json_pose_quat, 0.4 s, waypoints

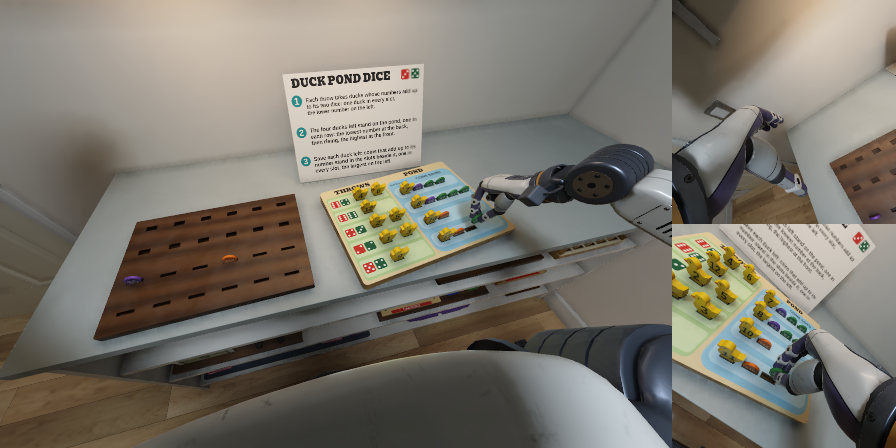R 381 -445 879, 0 1 -100, 99 11 0, 1, tips 15 39 125, 24 54 126, 7 55 126, -10 43 56, -22 42 51. L 607 380 1218, 0 0 -100, -100 0 0, 96, tips 15 12 123, 21 -106 124, 4 -106 125, -13 -107 122, -28 -104 102. Base. Head -15 51. Camera 123 -20 1287, 61 -16 -78, -25 -97 0
{"right": {"position": [0.381, -0.445, 0.879], "rotation": [0.003, -0.665, -0.747, -0.002], "gripper": 0.001, "thumb": [0.015, 0.039, 0.125], "index": [0.024, 0.054, 0.126], "middle": [0.007, 0.055, 0.126], "ring": [-0.010, 0.043, 0.056], "little": [-0.022, 0.042, 0.051]}, "left": {"position": [0.607, 0.380, 1.218], "rotation": [0.000, -0.707, 0.707, 0.000], "gripper": 0.096, "thumb": [0.015, 0.012, 0.123], "index": [0.021, -0.106, 0.124], "middle": [0.004, -0.106, 0.125], "ring": [-0.013, -0.107, 0.122], "little": [-0.028, -0.104, 0.102]}, "base": [0.000, 0.000, 0.000], "head": [-0.255, 0.893]}

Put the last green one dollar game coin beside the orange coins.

{"right": {"position": [0.381, -0.446, 0.863], "rotation": [0.001, -0.666, -0.746, 0.000], "gripper": 0.000, "thumb": [0.017, 0.055, 0.119], "index": [0.022, 0.046, 0.123], "middle": [0.006, 0.048, 0.122], "little": [-0.021, 0.041, 0.052]}}
